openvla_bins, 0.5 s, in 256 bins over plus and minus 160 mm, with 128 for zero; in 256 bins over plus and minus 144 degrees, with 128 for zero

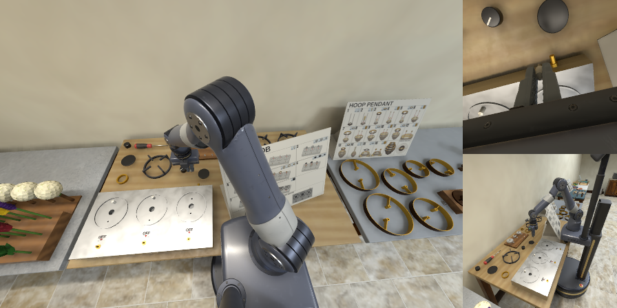R -195 71 732, 0 59 81, 100 -7 5, 10. Base. Camera 778, 0 -59 -81

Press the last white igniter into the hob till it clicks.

134 206 92 128 128 128 0 128 128 128
